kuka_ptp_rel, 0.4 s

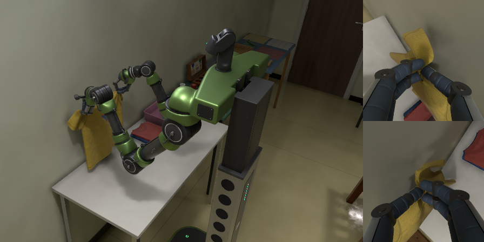R joints -9 32 119 13 -85 155, 673 -116 407, 50 0 -87, -72 -56 -41, 0, tips 0 -9 145, 12 4 146, -12 3 146. L joints -3 32 120 17 -86 155, 673 158 409, 50 0 -87, 74 -53 42, 0, tips 0 5 145, 12 -7 147, -12 -8 146. Torso joints 629. Base. Camera -407 1178 1328, 38 -74 -55, -86 -50 8

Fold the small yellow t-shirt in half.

R: PTP_REL {A1 0.00, A2 -0.63, A3 0.26, A4 0.01, A5 0.36, A6 -0.08}
R: GRIP(0.2)
L: PTP_REL {A1 -0.08, A2 -0.64, A3 0.25, A4 -0.07, A5 0.38, A6 -0.08}
